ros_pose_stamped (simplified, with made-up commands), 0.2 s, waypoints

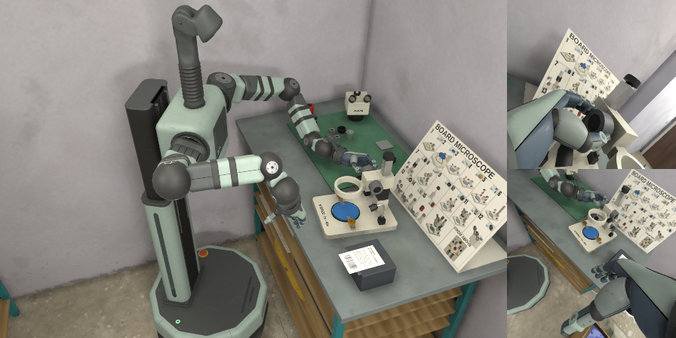R 378 -306 254, -48 5 -88, 71 60 -35, 81, tips 13 -10 103, 18 89 104, 3 90 105, -11 90 102. L 611 71 152, 37 -93 4, -93 -37 -1, 32, tips 13 -16 104, 20 -61 106, 6 -62 105, -8 -36 47. Base. Camera 527 -1217 1209, -18 75 -64, 98 20 -4
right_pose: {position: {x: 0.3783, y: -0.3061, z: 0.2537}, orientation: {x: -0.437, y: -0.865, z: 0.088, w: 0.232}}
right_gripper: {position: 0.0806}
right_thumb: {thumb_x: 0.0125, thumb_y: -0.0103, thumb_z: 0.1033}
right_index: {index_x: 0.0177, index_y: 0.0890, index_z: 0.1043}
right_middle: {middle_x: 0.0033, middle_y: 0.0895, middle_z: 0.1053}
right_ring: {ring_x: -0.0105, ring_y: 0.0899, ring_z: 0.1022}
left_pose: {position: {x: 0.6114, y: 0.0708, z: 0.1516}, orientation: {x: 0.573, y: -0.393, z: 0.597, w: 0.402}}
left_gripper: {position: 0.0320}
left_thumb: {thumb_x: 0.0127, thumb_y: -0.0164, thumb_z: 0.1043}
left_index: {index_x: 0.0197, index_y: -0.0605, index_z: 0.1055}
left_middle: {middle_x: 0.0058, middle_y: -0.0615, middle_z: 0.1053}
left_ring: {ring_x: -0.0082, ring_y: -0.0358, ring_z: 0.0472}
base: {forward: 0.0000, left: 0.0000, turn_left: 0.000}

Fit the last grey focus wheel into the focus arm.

right_pose: {position: {x: 0.3784, y: -0.3064, z: 0.2536}, orientation: {x: -0.437, y: -0.865, z: 0.088, w: 0.232}}
right_thumb: {thumb_x: 0.0125, thumb_y: -0.0102, thumb_z: 0.1033}
right_index: {index_x: 0.0178, index_y: 0.0890, index_z: 0.1043}
right_ring: {ring_x: -0.0106, ring_y: 0.0899, ring_z: 0.1022}
left_pose: {position: {x: 0.6148, y: 0.0621, z: 0.1519}, orientation: {x: 0.573, y: -0.393, z: 0.597, w: 0.402}}
left_gripper: {position: 0.0172}
left_thumb: {thumb_x: 0.0156, thumb_y: -0.0478, thumb_z: 0.0931}
left_index: {index_x: 0.0178, index_y: -0.0439, index_z: 0.1011}
left_middle: {middle_x: 0.0050, middle_y: -0.0447, middle_z: 0.0993}
left_ring: {ring_x: -0.0082, ring_y: -0.0358, ring_z: 0.0471}
base: {forward: 0.0000, left: -0.0001, turn_left: 0.000}
